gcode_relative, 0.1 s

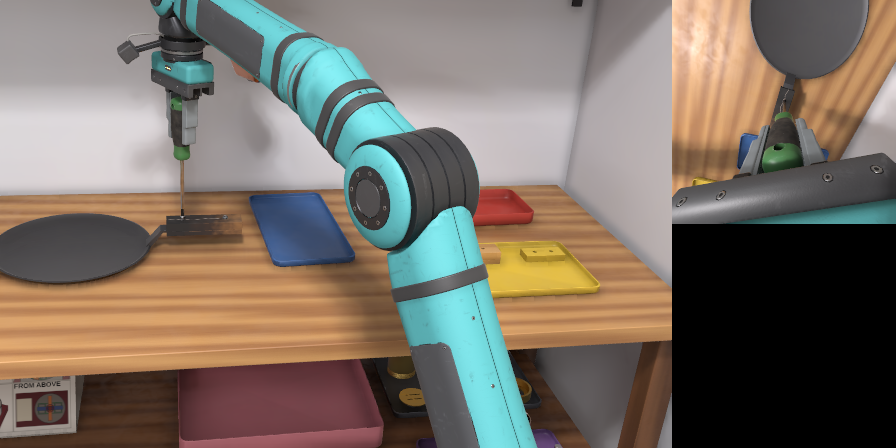R 707 544 200, -2 2 -100, 72 69 0, 32. Camera -545 247 636, 91 3 -42, 6 -100 6

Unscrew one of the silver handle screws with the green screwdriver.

G91 G1 X0.6 Y0.7 Z0.1 A-0.2 B0.0 C11.7 S21.9
